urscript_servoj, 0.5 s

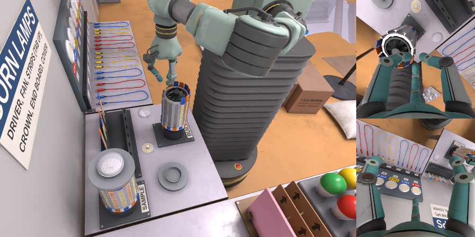R joints 128 4 -102 54 -103 133 92, 521 -22 1239, 0 0 -100, 0 100 0, 142, tips 0 -82 147, 71 41 147, -71 41 147. L joints 115 52 -107 120 -110 108 24, 411 260 1013, -2 5 -100, 99 -12 -3, 20, tips 0 18 146, 16 -9 146, -16 -9 146. Torso joints 341. Base. Camera 450 822 1449, -11 -66 -75, -99 9 7
servoj([2.2367, 0.0727, -1.7746, 0.9497, -1.8003, 2.3253, 1.6070]) # right
rq_move(0) # right
set_thumb([0.000, -0.082, 0.147]) # right
set_index([0.071, 0.041, 0.147]) # right
set_middle([-0.071, 0.041, 0.147]) # right
servoj([2.0141, 0.9085, -1.8595, 2.0937, -1.9116, 1.8791, 0.4178]) # left
rq_move(219) # left
set_thumb([0.000, 0.018, 0.146]) # left
set_index([0.016, -0.009, 0.146]) # left
set_middle([-0.016, -0.009, 0.146]) # left
set_torso([0.341])
set_base([0.000, 0.000, 0.0000])

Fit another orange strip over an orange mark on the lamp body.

servoj([2.2368, 0.0738, -1.7740, 0.9515, -1.8002, 2.3250, 1.6080]) # right
servoj([1.8948, 0.8499, -1.9208, 1.5744, -1.9336, 1.8000, 0.1621]) # left
set_thumb([0.000, 0.017, 0.146]) # left
set_base([0.000, 0.000, 0.0001])
